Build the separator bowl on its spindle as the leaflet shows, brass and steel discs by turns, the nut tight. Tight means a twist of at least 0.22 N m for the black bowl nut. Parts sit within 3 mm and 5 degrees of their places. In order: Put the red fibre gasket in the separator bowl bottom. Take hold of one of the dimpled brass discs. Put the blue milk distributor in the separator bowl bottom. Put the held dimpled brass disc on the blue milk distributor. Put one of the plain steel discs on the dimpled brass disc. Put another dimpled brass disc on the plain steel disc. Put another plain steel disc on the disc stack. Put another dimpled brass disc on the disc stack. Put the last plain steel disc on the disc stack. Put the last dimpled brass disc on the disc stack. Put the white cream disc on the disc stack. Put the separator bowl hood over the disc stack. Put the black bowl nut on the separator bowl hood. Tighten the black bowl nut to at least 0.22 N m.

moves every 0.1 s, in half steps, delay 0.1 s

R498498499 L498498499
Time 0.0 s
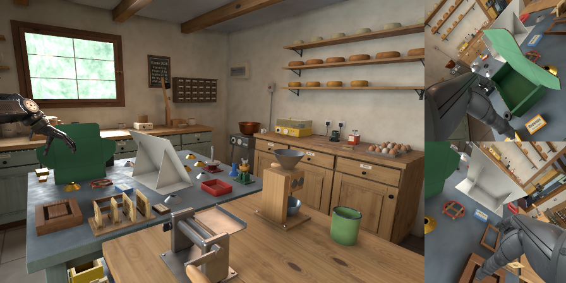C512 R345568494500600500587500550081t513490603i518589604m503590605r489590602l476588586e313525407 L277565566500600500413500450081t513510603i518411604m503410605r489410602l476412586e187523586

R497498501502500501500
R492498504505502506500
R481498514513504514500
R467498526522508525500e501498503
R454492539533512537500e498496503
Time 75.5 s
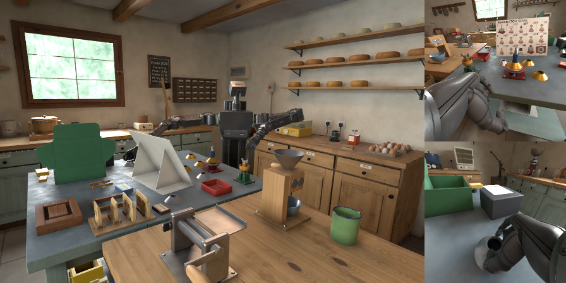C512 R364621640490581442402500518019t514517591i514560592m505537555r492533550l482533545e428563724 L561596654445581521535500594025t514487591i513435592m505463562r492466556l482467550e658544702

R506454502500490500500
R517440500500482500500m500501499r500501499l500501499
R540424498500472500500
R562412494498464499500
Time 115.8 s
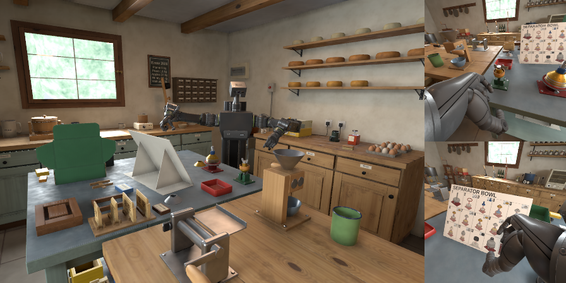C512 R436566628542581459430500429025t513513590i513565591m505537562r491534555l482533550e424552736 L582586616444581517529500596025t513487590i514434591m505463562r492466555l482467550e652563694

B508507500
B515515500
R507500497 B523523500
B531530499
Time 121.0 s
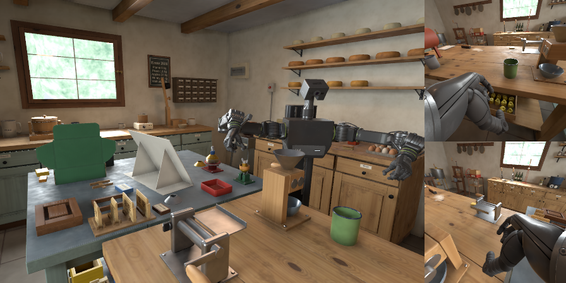C512 R532566500541581458428500430025t513513590i513565591m505537562r491534555l482533550e523552608 L678586485444581519531500595025t513487590i514434591m505463562r492466555l482467550e751563561

hold
R467520506500514500500
R433542510500526500500
R408558514500536500500
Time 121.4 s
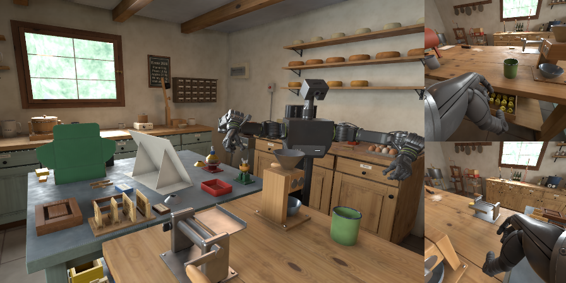C512 R529568500539581456425500433025t513513590i513565591m505537562r491534555l482533550e523553608 L678586485444581519531500595025t513487590i514434591m505463562r492466555l482467550e751563561

R403562513500538500500
R403562513500540500500
R403560513499540502500
R402562512499540502500
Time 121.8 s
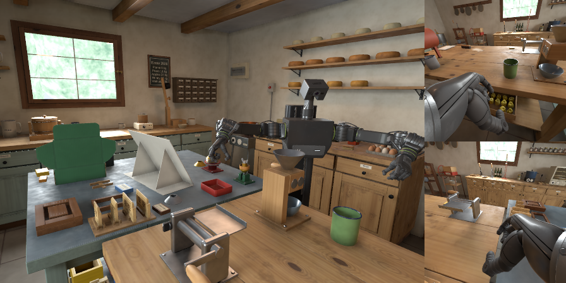C512 R512579502529581449412500452025t513513590i513565591m505537562r491534555l482533550e522556611 L678586485444581519531500595025t513487590i514434591m505463562r492466555l482467550e751563561

R402562512499540502500
R403562511500540500500
R404560512500538500500
R404560512500540500500e508504467
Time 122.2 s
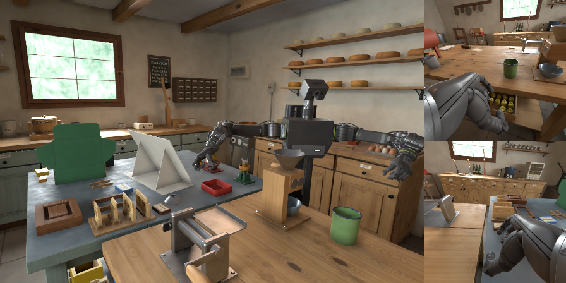C512 R494590504516581443403501474025t513513590i513565591m505537562r491534555l482533550e522558611 L678586485444581518531500595025t513487590i514434591m505463562r492466555l482467550e751563561

R402560512501540503500e511502459
R402560512501540503500e514506451
R403560511501540503500e520510439
R403560511499540502500
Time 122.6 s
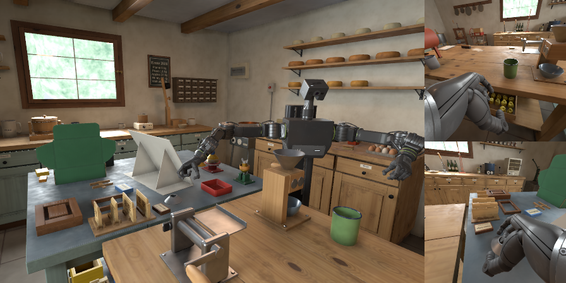C512 R476602506502581442400501497025t513513590i513565591m505537562r491534555l482533550e523559605 L678586485444581518531500595025t513487590i514434591m505463562r492466555l482467550e751563561

R408556510499538502500
R439538507499526502500
R471518504
R493502503501506503500
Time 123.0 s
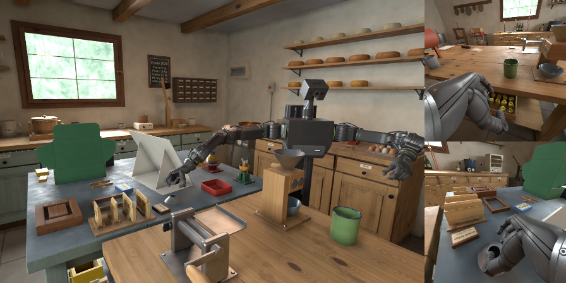C512 R461611507491581442401501516025t513513590i513565591m505537562r491534555l482533550e528563594 L678586484444581519531500595025t513487590i514434591m505463562r492466555l482467550e751563561

hold
hold
R504524501
R504550501
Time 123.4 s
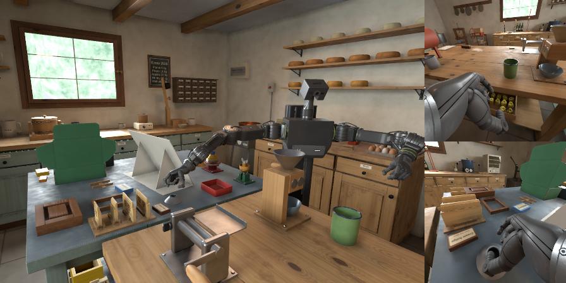C512 R460611507489581442402500518025t513513590i513565591m505537562r491534555l482533550e528564592 L678586485444581518531500595025t513487590i514434591m505463562r492466555l482467550e751563561

R506556502
R503544502
R502522504
R503508502
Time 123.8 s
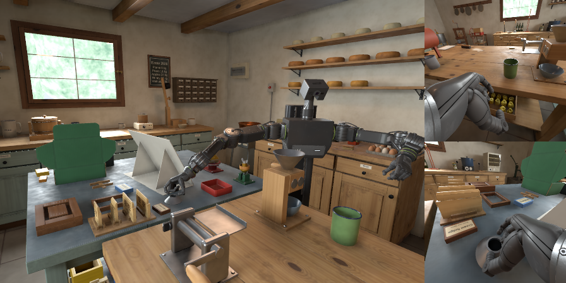C512 R460620507489581442402500518025t513513590i513565591m505537562r491534555l482533550e530567590 L678586485444581519531500595025t513487590i514434591m505463562r492466555l482467550e751563561

hold
hold
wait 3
R505496503
hold
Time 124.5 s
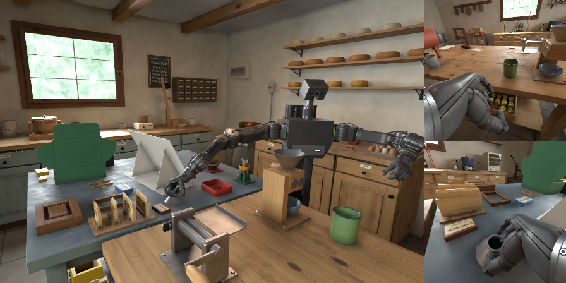C512 R461621507489581442402500518025t513513590i513565591m505537562r491534555l482533550e530568589 L678586485444581519531500595025t513487590i514434591m505463562r492466555l482467550e751563561

hold
hold
Rt500502500i500497500
Rt500504500i500495500
hold
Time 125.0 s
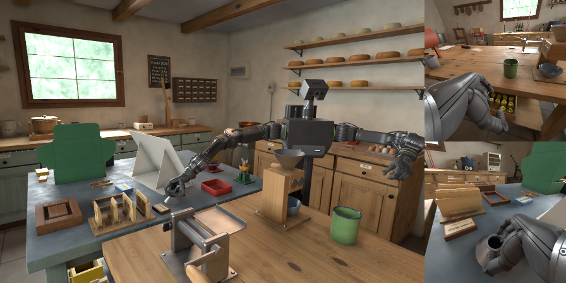C512 R461621507489581442402500518025t513514590i513565591m505537562r491534555l482533550e530568590 L678586485444581519531500595025t513487590i514434591m505463562r492466555l482467550e751563561

Ri501495500
Rt501502500i501495500
Ri500497500
Rt499500500i500498499
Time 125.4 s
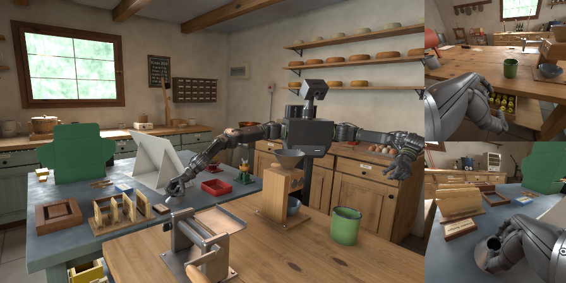C512 R461621507489581442402500518019t514517591i514559592m505537562r491534555l482533550e530568590 L678586485444581519531500595025t513487590i514434591m505463562r492466555l482467550e751563561

Rt499503499i500496498m500500497r500500498l500500498
Rt499501499i500498499
Rt500503499i501496499r500500498l500500498
Rm500500497r500500498l500500498
hold
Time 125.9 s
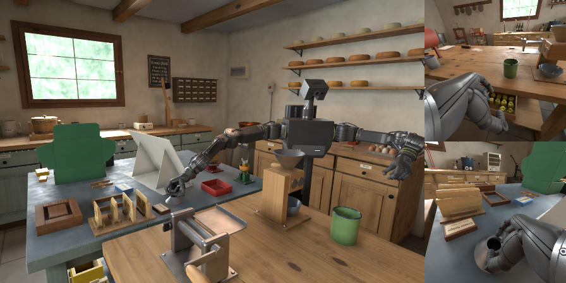C512 R461621507489581442402500518019t514517591i514559592m505537559r491534553l482533548e530568590 L678586485444581519531500595025t513487590i514434591m505463562r492466555l482467550e751563561

Rr500501498
hold
R501496503 L502498504
R503486502 L501496513
R503474502 L501492527500498500500
R505458503498498499500 L501486547500482500500
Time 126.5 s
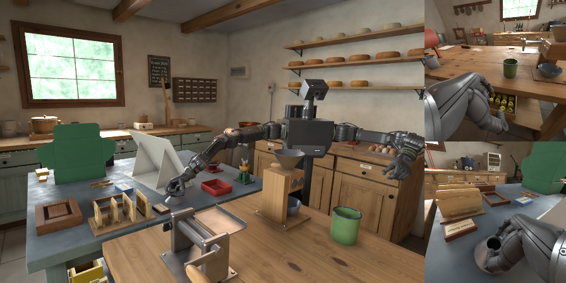C512 R461620507489581443402500518018t514518591i514560592m505537557r491535551l482533547e530568590 L678586486444581518531500595025t513487590i514434591m505463562r492466555l482467550e751563562

R508444506500494500500 L502482567500466500500
R527424507500488500500 L503478587500456500500
R546406507500482500500e476458556 L500474602500452500500
R564394510498480499500e473462567 L500472609501452503500
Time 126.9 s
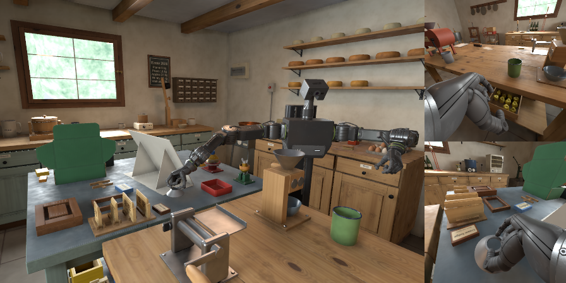C512 R463610507492581442401500514018t514518591i514560592m505537557r491535551l482533547e527564594 L678583497442581507512500599025t513487590i514434591m505463562r492466555l482467550e759560569

R574390512500478500500t499502499i500495498l501501499e477468565 L501470612501452503500
R580390511500478500500i500494498m500500499r500500499e484478559 L501472612502450501500
R582390511500476500500t499503499l500501499e487482547 L501472605500452500500
R582392511498476499500i501493498m500500498r500501498l500501498 L502480572500466500500
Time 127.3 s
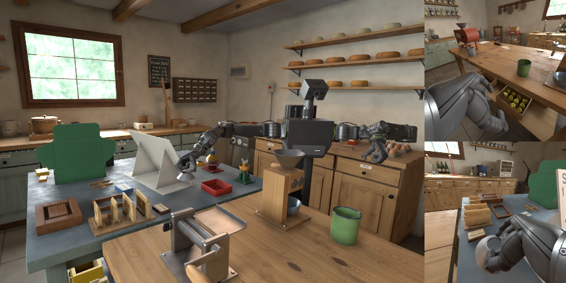C512 R476591509499581441400499501018t514518591i514559592m505537557r492535550l482534546e523558606 L678578516442581489481500598025t513487590i514434591m505463562r492466555l482467550e766557578

R582390511500476500500t500504498m500500498
R581390510501478498500m500500498r500501498 L502498511
R581390510501478498500i501493497m500501498r500501498l500500499
R582390511501478498500
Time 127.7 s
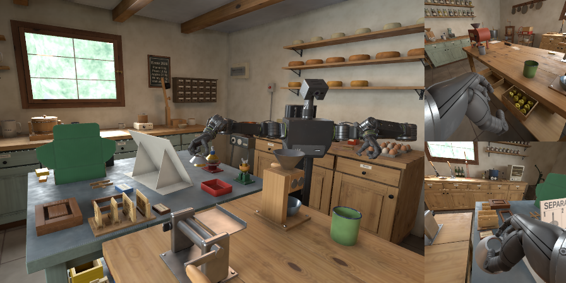C512 R490572511507581442401499488018t514518591i514559592m505537554r492536548l482535544e522555612 L678576522443580482470501596025t513487590i514434591m505463562r492466555l482467550e767555580

R581390512500476500500
R581388512500476500500
R582390511500476500500e509466484
R584390509501476498500e513448485
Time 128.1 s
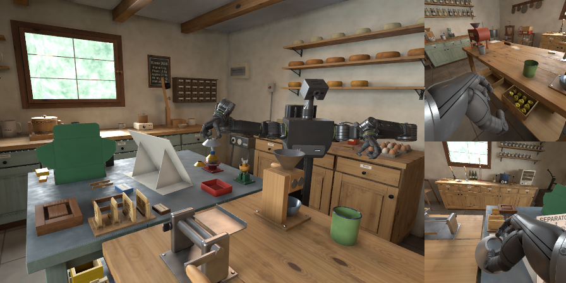C512 R503555512514581443403499476018t514518591i514559592m505538553r492536547l482535543e522552612 L678576522443581482471500596025t513487590i514434591m505463562r492466555l482467550e767555579

R584390509501476498500e517428492
R582388511500478500500e523416499
R580388514500478500500e528410502
R579388513500478500500e533410501
